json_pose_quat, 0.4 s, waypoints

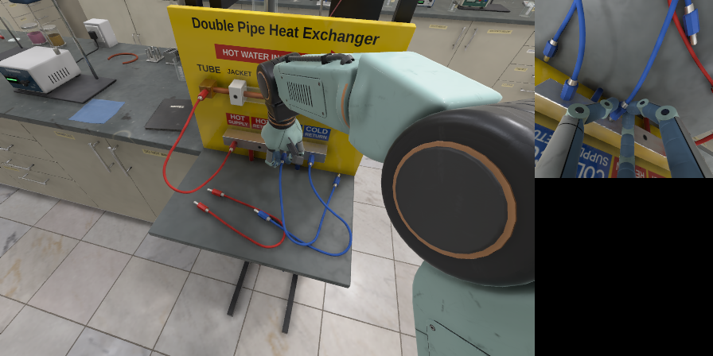R 509 307 1011, 21 0 -98, -8 100 -1, 9, tips 0 -17 147, 9 8 144, -3 9 142. Base. Head 14 49. Camera 51 229 1459, 64 16 -75, 25 -97 0
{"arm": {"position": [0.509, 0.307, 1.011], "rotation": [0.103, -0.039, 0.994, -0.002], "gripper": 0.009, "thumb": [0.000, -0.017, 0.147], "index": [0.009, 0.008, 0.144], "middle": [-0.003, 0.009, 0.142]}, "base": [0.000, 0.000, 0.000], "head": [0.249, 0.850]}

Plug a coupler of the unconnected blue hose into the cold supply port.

{"arm": {"position": [0.511, 0.307, 1.011], "rotation": [0.104, -0.040, 0.994, -0.001], "gripper": 0.013, "thumb": [0.000, 0.010, 0.131], "index": [-0.014, -0.008, 0.125], "middle": [0.015, -0.009, 0.125]}}
